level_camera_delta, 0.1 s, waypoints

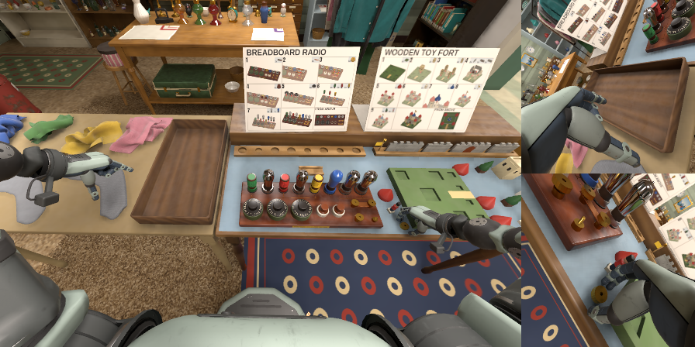R 482 623 250, 0 100 -1, -25 1 97, 37, tips 12 14 105, 19 64 105, 6 64 105, -8 34 55. L -375 422 283, 0 100 0, -52 0 -86, 61, tips 12 11 103, 13 -89 104, 5 -36 62, -9 -34 55. Base. Camera 1397, 0 80 59, 100 0 0

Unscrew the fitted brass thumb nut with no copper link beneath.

R500470500500499500501t500500500i500501500m500499500r500500500 L500501500500501500501t500500500i500499500m500500500r500500500 B500500500
